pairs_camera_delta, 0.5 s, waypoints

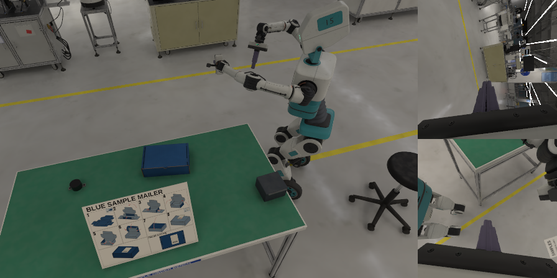R 313 -511 1858, -18 90 39, -89 -32 32, 0. L 47 -572 1945, -17 -40 90, -9 -91 -42, 0. Base. Camera 1182, -1 -69 -72

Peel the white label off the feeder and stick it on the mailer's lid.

R: position x=+0 y=+0 z=+0 rotation rx=+0.1 ry=+0.1 rz=-0.1 grip=+1 | L: position x=+0 y=+1 z=+0 rotation rx=+0.0 ry=+0.0 rz=+0.0 grip=-1 | base forward=-12 left=+2 turn_left=-11.8
